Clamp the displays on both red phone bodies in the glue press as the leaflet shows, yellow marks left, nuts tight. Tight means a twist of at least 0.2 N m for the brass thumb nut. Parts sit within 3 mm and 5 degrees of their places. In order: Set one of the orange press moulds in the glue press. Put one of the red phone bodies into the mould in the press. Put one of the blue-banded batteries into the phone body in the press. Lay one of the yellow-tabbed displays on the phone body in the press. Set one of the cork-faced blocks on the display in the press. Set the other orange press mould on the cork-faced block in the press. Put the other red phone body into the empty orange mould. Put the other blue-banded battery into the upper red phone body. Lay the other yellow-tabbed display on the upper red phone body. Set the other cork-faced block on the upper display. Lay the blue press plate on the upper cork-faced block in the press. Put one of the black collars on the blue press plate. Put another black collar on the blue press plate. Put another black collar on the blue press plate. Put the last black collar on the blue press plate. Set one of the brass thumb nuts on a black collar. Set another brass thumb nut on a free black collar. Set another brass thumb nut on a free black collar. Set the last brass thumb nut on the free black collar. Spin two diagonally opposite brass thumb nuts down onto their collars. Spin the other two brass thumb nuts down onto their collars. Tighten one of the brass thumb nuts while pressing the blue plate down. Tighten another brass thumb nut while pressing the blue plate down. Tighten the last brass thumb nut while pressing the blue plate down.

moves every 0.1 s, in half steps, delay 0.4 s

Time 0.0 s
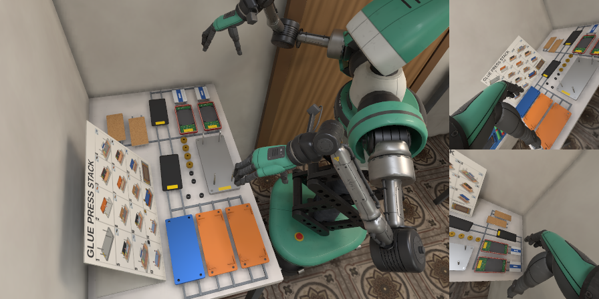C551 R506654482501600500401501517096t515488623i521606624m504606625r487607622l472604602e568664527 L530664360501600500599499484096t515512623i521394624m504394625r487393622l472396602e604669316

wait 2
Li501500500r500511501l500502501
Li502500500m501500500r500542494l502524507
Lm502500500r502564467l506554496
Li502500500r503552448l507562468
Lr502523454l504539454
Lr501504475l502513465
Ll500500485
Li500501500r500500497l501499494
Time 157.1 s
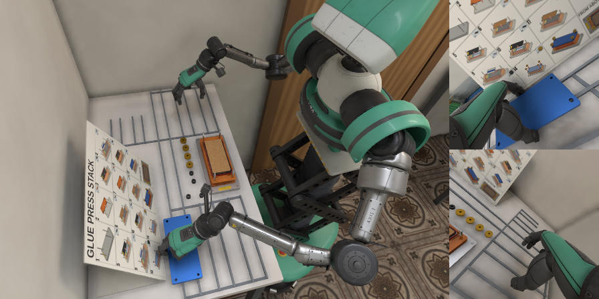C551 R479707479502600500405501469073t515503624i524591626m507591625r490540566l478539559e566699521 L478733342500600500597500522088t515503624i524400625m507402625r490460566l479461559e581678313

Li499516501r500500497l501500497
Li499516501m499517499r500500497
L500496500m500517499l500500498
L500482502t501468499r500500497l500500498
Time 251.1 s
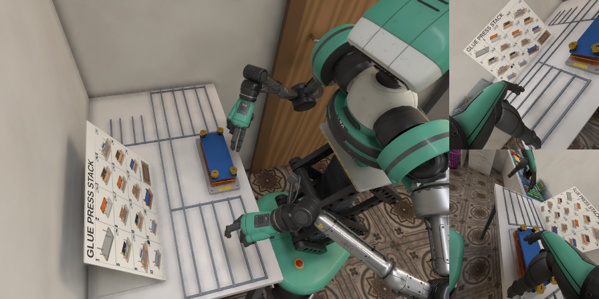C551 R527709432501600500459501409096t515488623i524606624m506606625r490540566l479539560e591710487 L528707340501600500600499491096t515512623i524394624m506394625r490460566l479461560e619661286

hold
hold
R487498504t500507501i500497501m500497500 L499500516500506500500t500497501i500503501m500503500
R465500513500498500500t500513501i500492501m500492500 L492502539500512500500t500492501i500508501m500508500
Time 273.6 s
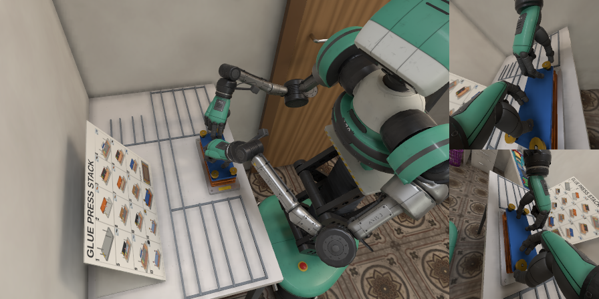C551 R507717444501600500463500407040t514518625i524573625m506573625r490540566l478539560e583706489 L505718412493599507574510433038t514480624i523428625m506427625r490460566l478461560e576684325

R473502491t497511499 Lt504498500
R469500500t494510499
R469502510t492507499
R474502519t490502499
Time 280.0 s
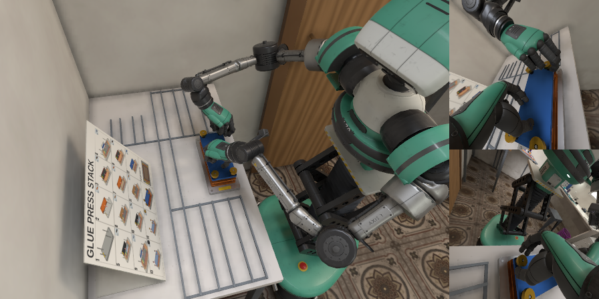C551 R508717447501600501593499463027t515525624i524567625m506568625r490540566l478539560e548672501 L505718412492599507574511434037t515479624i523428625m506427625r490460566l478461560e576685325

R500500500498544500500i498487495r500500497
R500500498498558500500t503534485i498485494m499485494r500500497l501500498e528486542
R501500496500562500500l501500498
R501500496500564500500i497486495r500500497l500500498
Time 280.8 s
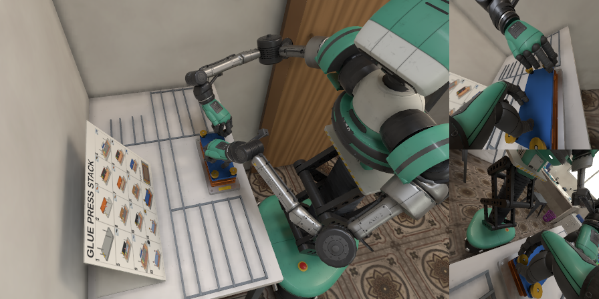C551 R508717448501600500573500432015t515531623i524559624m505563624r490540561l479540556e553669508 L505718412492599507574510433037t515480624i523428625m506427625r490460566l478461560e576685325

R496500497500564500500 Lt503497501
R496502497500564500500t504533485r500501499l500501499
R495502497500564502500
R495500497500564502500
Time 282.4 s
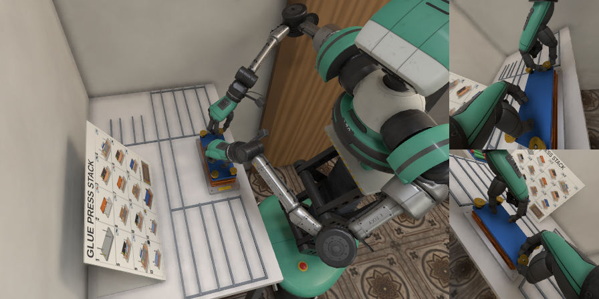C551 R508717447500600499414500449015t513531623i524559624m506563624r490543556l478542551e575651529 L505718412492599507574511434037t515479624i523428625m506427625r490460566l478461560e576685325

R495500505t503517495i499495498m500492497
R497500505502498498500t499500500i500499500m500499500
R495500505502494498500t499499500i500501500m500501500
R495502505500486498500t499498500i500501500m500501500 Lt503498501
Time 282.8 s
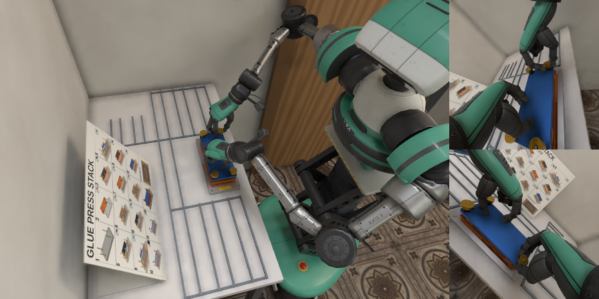C551 R507717447499600499410499457015t514531623i524559624m506563624r490543556l478542551e575653528 L505718412492599507574511434037t515480624i523428625m506427625r490460566l478461560e576685325

R497502505500460498500t499499500i500502500m500502500 L500520502
R497504505500434498500t499498500i500502500m500503500
R497502504500422500500t500491500i500509500m500508500r500498504l501498502
R495502503500422500500i500511500l500499502
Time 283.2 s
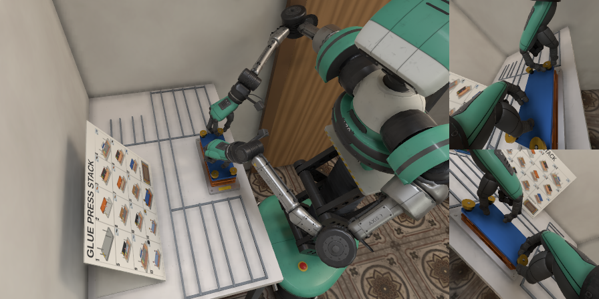C551 R507717447500600500410499456018t514530624i524560624m506564625r490543556l478542551e575652528 L505718412492599507574511434037t515479624i523428625m506427625r490460566l478461560e576685325

R494500501498420500500t501494500i499511500m500504500r500498507l500499504
R496500499498412500500t501499500i499504501m500501501r500500504l500499503 L500520500
R496500499498402500500i499500501r500500504l501498504
R498502500500398500500l501498503 Lt503498500
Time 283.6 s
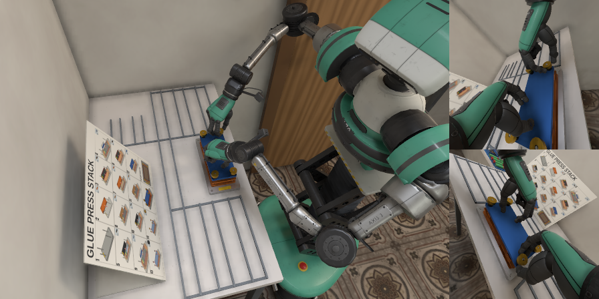C551 R507717447501600500430500429023t514527624i525564624m506567624r490543556l478542551e575650529 L505718412492599507574511434037t515480625i523428625m506427625r490460566l478461560e576685325

R498502500500396500500r500500502l501499504
R498502500500396500500r500500502l500500502
R496502499500396500500l500500502
R498502502502396498500r500499501e433514428 Lt502498500
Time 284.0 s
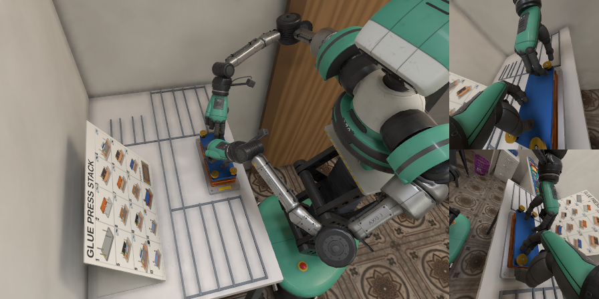C551 R507717448500600500484500401038t515520624i524574625m506573625r490541562l478540555e569660524 L505718412492599507574511434037t515479625i523428625m506427625r490460566l478461560e576685325

R498502502504398499500e438492435
R496500501504430501500
R496500501502470500500 Lt502498500
hold
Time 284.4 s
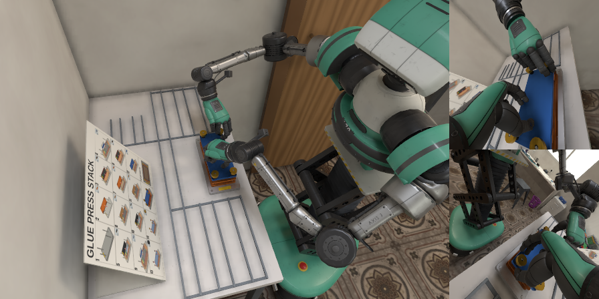C551 R507717447501600498563498423037t515521624i523573625m506573625r490541565l479539559e556670510 L505718412492599507574511434037t515479625i523428625m506427625r490460566l478461560e576685325

hold
Lt502498500
hold
hold
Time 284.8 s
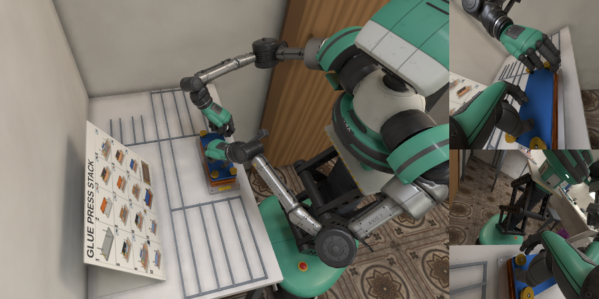C551 R507717447501600500593499463037t515521624i523573625m506573625r490540566l479539559e547669501 L505718412492599507574511434037t515479624i523428625m506427625r490460566l478461560e576685325

R495502503
hold
R496502501
hold
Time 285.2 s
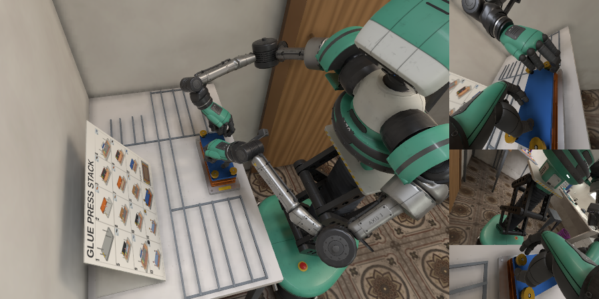C551 R507717447501600500593499463037t515521624i523573625m506573625r490540566l479539559e547669501 L505718412492599507574511434037t515479624i523428625m506427625r490460566l478461560e576685325

hold
R500502502t500502501i500497500m500497500
Rt500507501i500491500m500491500
R500502502t500511500i500488500m500488500
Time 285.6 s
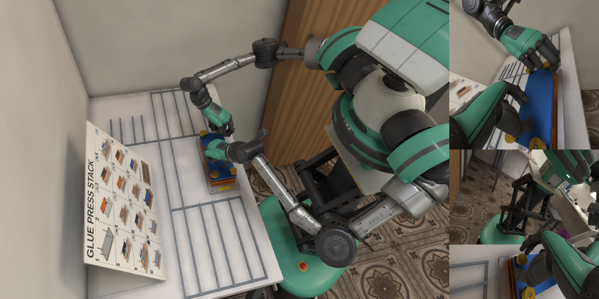C551 R507717447501600500593499463037t515521624i523573625m506573625r490540566l479539559e547669501 L505718412492599507574511434037t515479624i523428625m506427625r490460566l478461560e576685325

Rt500504500i500497500m500498500
Rt501511497i500496499m500495498r500500499l500501499
R498500502t502522492i499491496m499490495r500500497l501501498
R498500502500502500500t504534485i498484494m499483492l501500497
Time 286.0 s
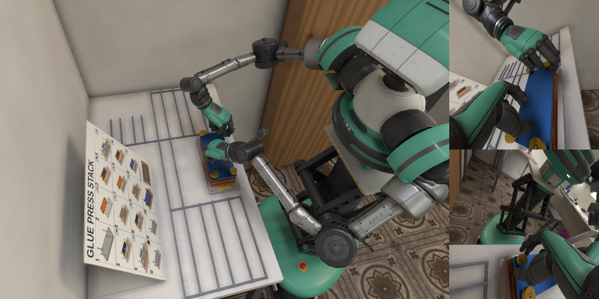C551 R507717447501600500593499463032t515523625i524570626m506570626r490540566l479539559e547669501 L505718412492599507574511434037t515479624i523428625m506427625r490460566l478461560e576685325

R500500502500522500500t504533485i498484494m499483492r500500497l501500497
R500500500500546500500t504533485m499482492r500500497e520492533
R500500500500558500500i497484494l500500498
R500498500500562500500r500500497l500500498 Lt502497501
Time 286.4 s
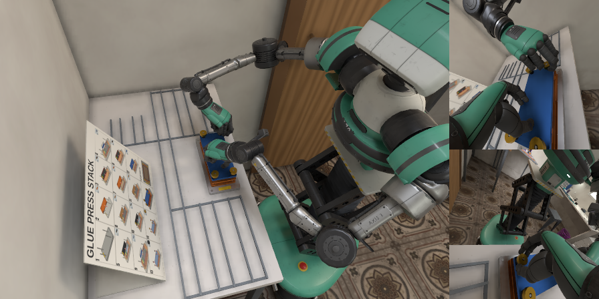C551 R507717447501600500593499463019t515530624i524564625m507565625r490540565l478539559e547669501 L505718412492599507574511434037t515479624i523428625m506427625r490460566l478461560e576685325

R500498498498564500500t508532486i496486495l500501498
R498500498498564500500t509531486i496487495m501484493r499500497l500501498
R498500498498564500500t509530487i497488495m501485493r499501498l500501498
R498500498500564500500t509528488i497488496m501486494l500501498
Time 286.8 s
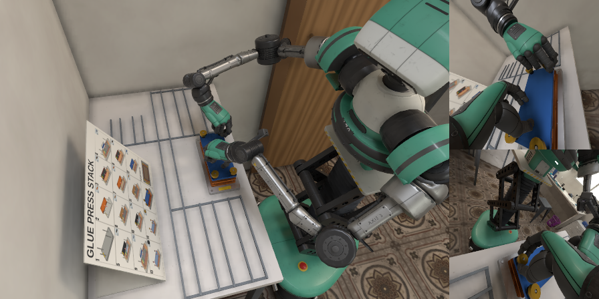C551 R507717448501600500583499444015t513532623i525561624m505563624r491540561l479539556e551668507 L505718412492599507574511434037t515480624i523428625m506427625r490460566l478461560e576685325

R498500498500564500500t508527489m500487494r500501499 Lt503497500
R498500498500562500500i497489496r500501499
R498500498500562500500t508526490m499488495r500501499l500501499
R498500498498564500500t508525490i497489496r500501499
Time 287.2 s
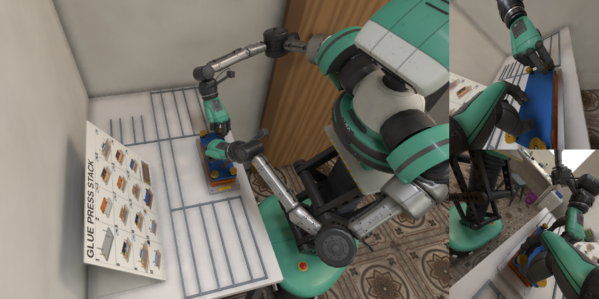C551 R507717448501600500544499410015t512532623i524561624m506563625r490540558l479540553e559665516 L505718412492599507574511434037t515479625i523428625m506427625r490460566l478461560e576685325

R496500497498564500500r500501499
R496500497500562500500i497490496m500489495r500501499 Lt503497499
R496500497500550502500
R496500497500534502500t508526490i497489496
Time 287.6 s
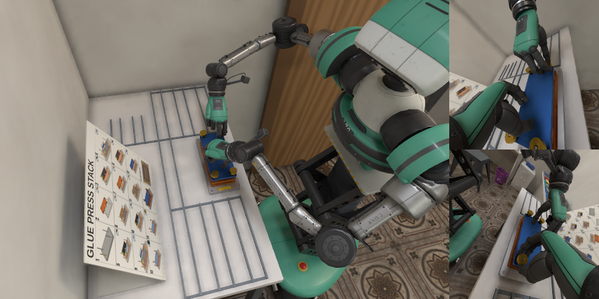C551 R507717448501600500499500400015t513531624i525561625m506563625r490542557l478541551e567659523 L505718412492599507574511434037t515479625i523428625m506427625r490460566l478461560e576685325

R496500497500524500500
R496500497500520500500t508528489i497488496m500488495
R496500497500520500500
R496500497500522500500 Lt503497501
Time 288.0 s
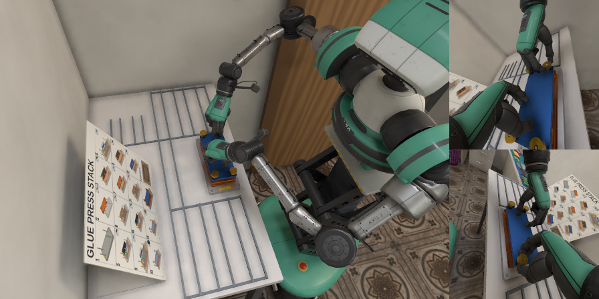C551 R507717448501600499461500408016t513531624i524561625m505562625r490542556l478542551e573652528 L505718412492599507574510434037t515479624i523428625m506427625r490460566l478461560e576685325

R496500499500536500500
R496500499502550500500t508527489i498489496m500489495
R494500499502548500500
R494500499500534500500t508526490 Lt503497500
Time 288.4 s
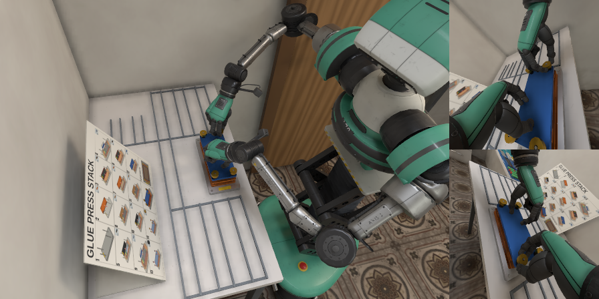C551 R507717447500600499445499416016t514531624i524561625m506562625r490543556l478542551e574650529 L505718412492599507574510434037t515480624i523428625m506427625r490460566l478461560e576685325

R494500499500524500500
R494500499502522500500
R494500499502522500500
R494500499502522500500
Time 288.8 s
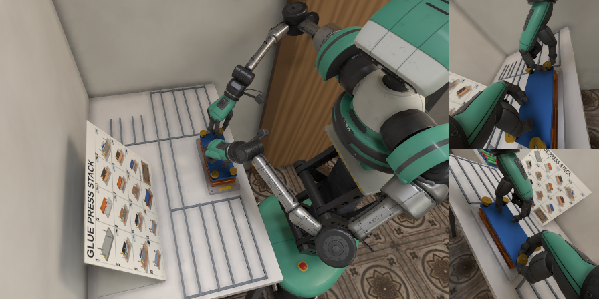C551 R507717447500600499422500438016t514531624i524561625m505562625r490543556l478542551e575650529 L505718412492599507574511434037t515479624i523428625m506427625r490460566l478461560e576685325

R494498499500516502500
hold
hold
R494500499502500500500
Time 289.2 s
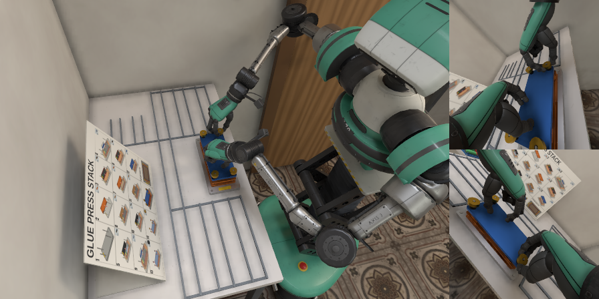C551 R507717447500600499413500451016t514531624i524561625m505562625r490543556l478542551e575651529 L505718412492599507574511434037t515479624i523428625m506427625r490460566l478461560e576685325

R494500501t505513496i498494498m500495498
Rt500499500i500500501m500499500
R495500503502498500500i500501500m500501500
R495500503502492500500t500499500i500502500m500502500
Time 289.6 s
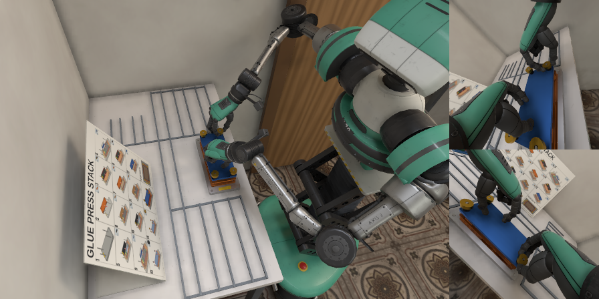C551 R507717447500600499410499457016t514531624i524561625m505562625r490543556l478542551e575652529 L505718412492599507574511434037t515479624i523428625m506427625r490460566l478461560e576685325

R495502503502474498500t501499500i500502500m500502500
R497502504500448498500t501498500i500503500m500503500
R497502504500430498500t501492500i500509500m500509500r500500503l501498502
R495502503500424500500m501508500r500499503l500499502
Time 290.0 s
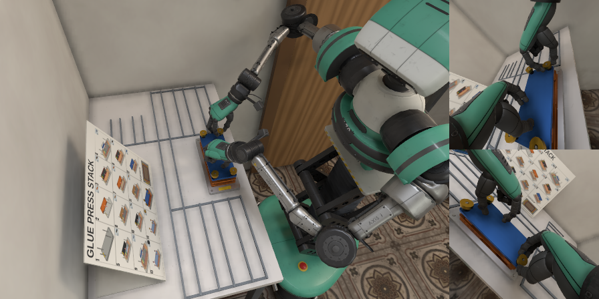C551 R507717447499600499410499457019t513528624i524562626m505563625r490543556l478542551e575652529 L505718412492599507574511434037t515479624i523428625m506427625r490460566l478461560e576685325

R494502501500422500500t501495500r500498507l501498505
R496500501498418500500r500499504l500499503e474526485
R498500500498408500500l501498504
R496500499498400500500r500500502l501499503
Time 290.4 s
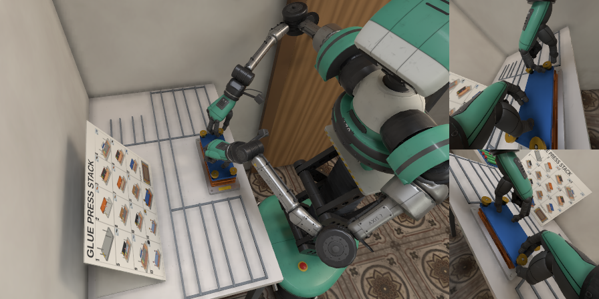C551 R507717448500600500424500435023t514527624i524565625m505566625r490543556l478542551e575650529 L505718412492599507574511434037t515479624i523428625m506427625r490460566l478461560e576685325

R498502500500396500500
R498502500500396500500r500500502l500500502
R498502500500396500500r500500502 Lt502498501
R498502500502396498500l500500501e433524428
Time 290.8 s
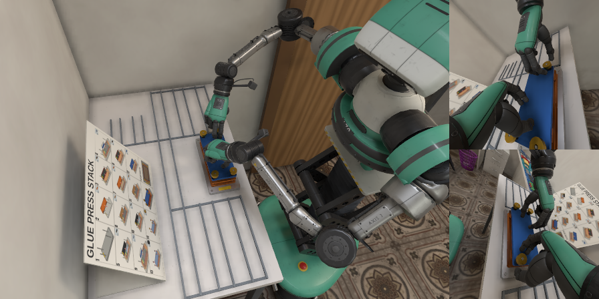C551 R507717448500600500481500402037t515521624i524572625m506573625r490541562l478539556e570655526 L505718412492599507574511434037t515479624i523428625m506427625r490460566l478461560e576685325

R498502502502396500500
R496500501502408500500r500499501
R498502502504446499500
R498502502504482499500
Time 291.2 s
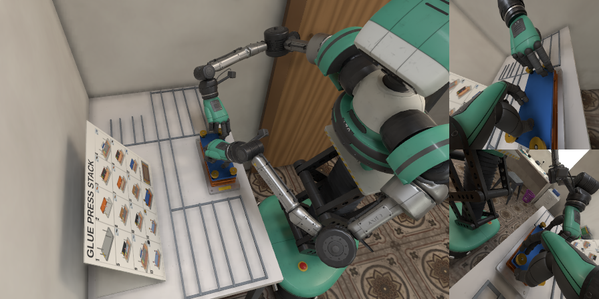C551 R507717447500600499554499416037t515521624i524572625m506573625r490541564l479539559e557667514 L505718412492599507574511434037t515479624i523428625m506427625r490460566l478461560e576685325

Lt502498500
hold
R498502502500500500500
hold
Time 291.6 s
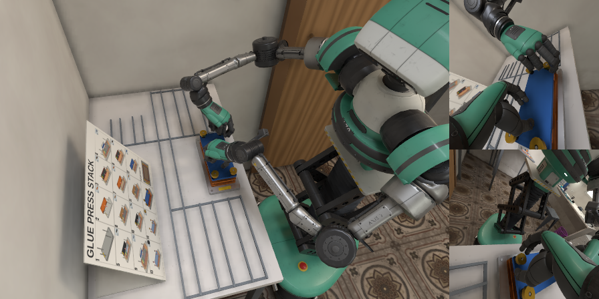C551 R507717447501600499592498460037t515521624i524572625m506573625r490540566l479539559e547668502 L505718412492599507574511434037t515479625i523428625m506427625r490460566l478461560e576685325

R500502502t500506500i500494500m500494500 Lt502498499
R501502504t500511500i500489500m500488500
Rt500511500i500488500m500488500
Rt500503499i499498499m500498499
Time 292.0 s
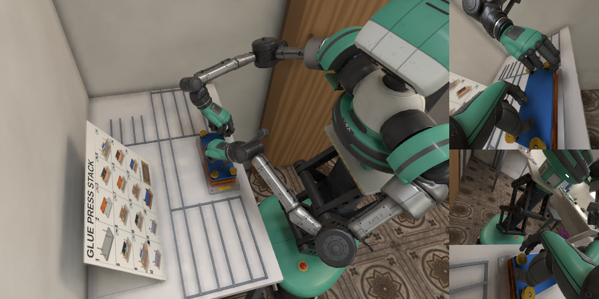C551 R507717447501600500593499463037t515521624i524572625m506573625r490540566l479539559e547669501 L505718412492599507574511434037t515479625i523428625m506427625r490460566l478461560e576685325

R498502502t502514496i498495498m500494497r500501498l500501499
Rt503523491i498491496m499490494r500500497l501500497
Rt503524491i498489496m499489495 Lt502498501
R498500500500508500500t503524491i499488496m499488495r500500497l501501497
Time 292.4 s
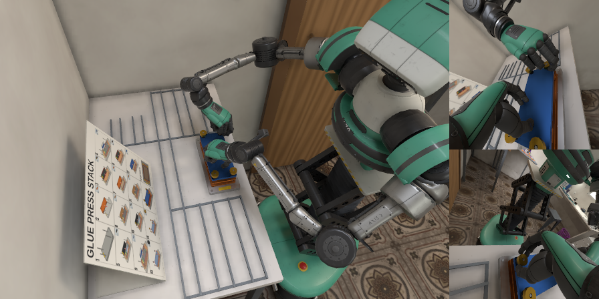C551 R507717448501600500593499463020t515529624i524563625m506564626r490540566l479539559e547668502 L505718412492599507574511434037t515479624i523428625m506427625r490460566l478461560e576685325

R500500500500530500500t503525490i498487496m500487495r500500497l501500497
R500500500500552500500t504529488i498486495m500485494 L500520500
R500500500500562500500t506533485i497485494m500484493r500500497l500500498
R498500498500558500500l500500498
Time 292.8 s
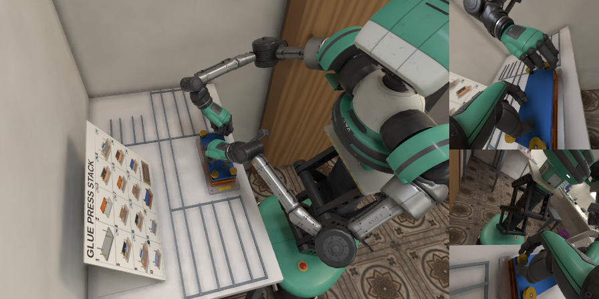C551 R507717448501600500593499463017t515531623i524563624m506564624r490540564l479539557e547669502 L505718412492599507574511434037t515479624i523428625m506427625r490460566l478461560e576685325

R498500498500544500500t511533485i497486495r500501497l500501498
R498500500500530500500t513533485
R498500500498522500500 L498520500t503497501
R496500497498520500500t515532486i497488496r499501499l500501499e511488516
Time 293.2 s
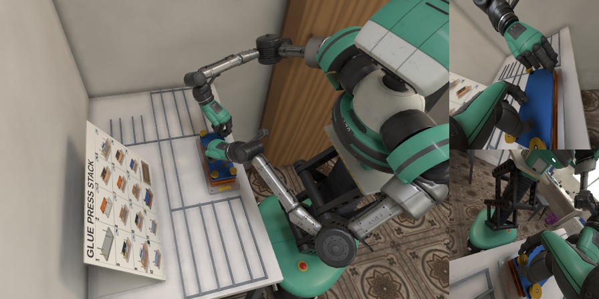C551 R507717448501600500576499436016t510531623i524561624m506563624r491540560l480539554e552668508 L505718412492599507574511434037t515479624i523428625m506427625r490460566l478461560e576685325

R496500497500522500500t510531486i498489496r499501499
R495500497500526500500t507530487i498491496
R495500497500542502500
R493500496500552502500t507529488i498492497r500501499l500501500
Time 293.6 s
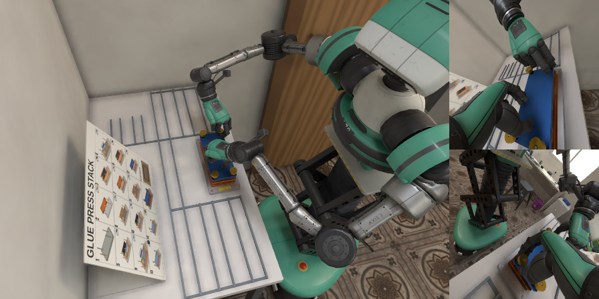C551 R508717448501600500558499419015t512532623i524559624m507564625r491541558l479540552e556667513 L505718412492599507574511434037t515479624i523428625m506427625r490460566l478461560e576685325

R496502499500496500500
Lt504497500
Rt505528488i499491498m498479491r500501499
Rt497524489 Lt504498499
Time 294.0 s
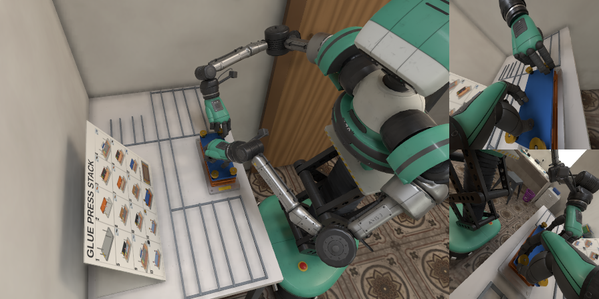C551 R508717448501600500540500408015t513531623i523558623m508565625r490542557l479541551e560664517 L505718412492599507574511434037t515479625i523428625m506427625r490460566l478461560e576685325

R492500500500500500500
Rt494522491i499494498m497484494
R490500500500510500500t493518493i499497498m497486494
R486500497500526502500t492515494i499499499m498488495 Lt503498500
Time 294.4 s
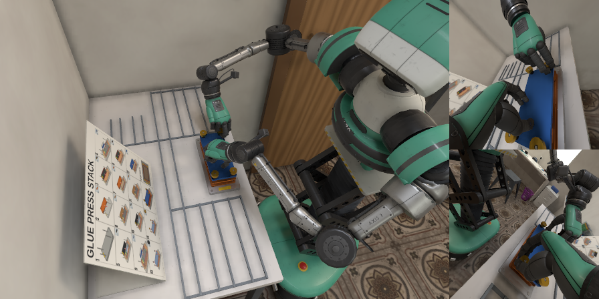C551 R509717448502600500542500409008t523537622i523556623m507563625r490542556l478542551e560665517 L505718412492599507574511434037t515479625i523428625m506427625r490460566l478461560e576685325

R484500497500524502500t492512496i500501500m499489496
R484500497498512502500t492511496i500502501m499489496 Lt503498501
Rt492511496m499488495
R486500499500502502500m499486494 L496520499t503499501
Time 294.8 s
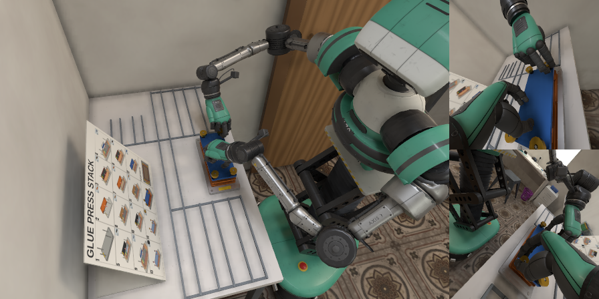C551 R509717448502600500539499408008t522536623i523555624m506563625r490543556l478542551e561664517 L505718412492599507574511434037t515479624i523428625m506427625r490460566l478461560e576685325

R486500499t491513495i500499499 Lt503500501
Rt495514495i500498499
R484502499t496507498i500499500m499493498
R482502498t500499500i500501501m500500501
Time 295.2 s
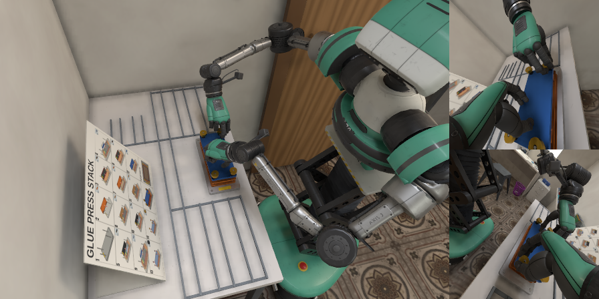C551 R508717448502600499529499404012t520534623i523557624m507564626r490543556l478542551e562663519 L505718412492599507574511434036t515478624i523428625m506427625r490460566l478461560e576685325

R482500498500496502500i500502500m500501500 Lt502501501
R486502499500490502500t498498500i499502500m500502500
R488502500500470502500t498499500i499501499m500502499 L498522500
R490502500502442502500t498498500i499500500m500504500 Lt501501500
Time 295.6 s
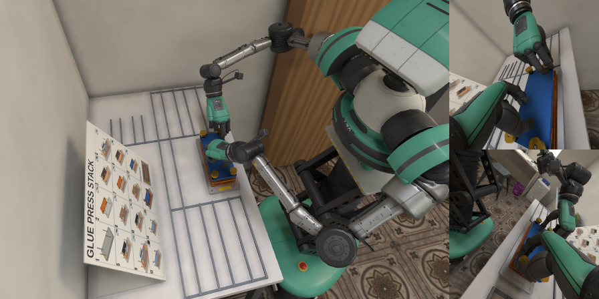C551 R508717448502600499529499404012t521534623i524557624m507564626r490543556l478542551e562663519 L505718412492599507574511434036t516478624i523428625m506427625r490460566l478461560e576685325

R492502500502444500500t495491500i499508499m500508499r500499502l500500502 L498522500
Rt493489500i499510500m500506500r500498506l500499503
R498502502500492500500t494491500i499510499r500499505l501497504 Lt500501500
Rt497497500i500504500r500499503l501498505 L500520500
